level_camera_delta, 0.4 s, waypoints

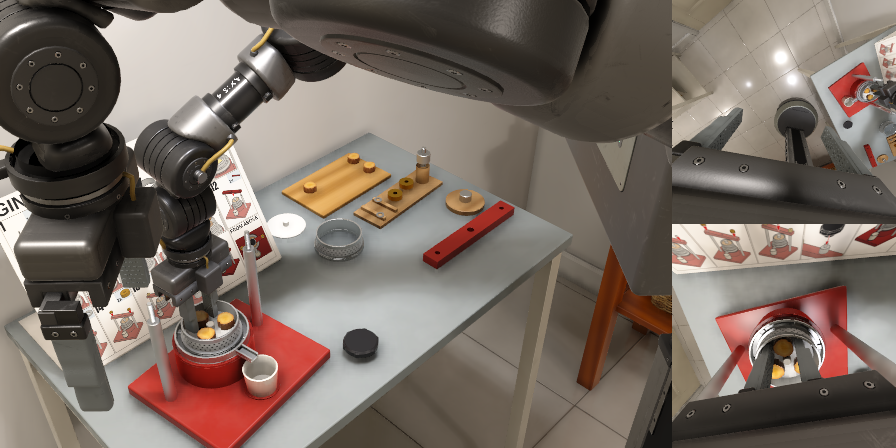R -222 806 827, 0 100 0, 61 0 79, 30. L -168 391 390, 0 100 0, 1 0 100, 110. Base. Camera 909, -2 61 79, 100 2 0

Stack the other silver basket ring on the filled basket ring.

R499484500500500500509 L500500500
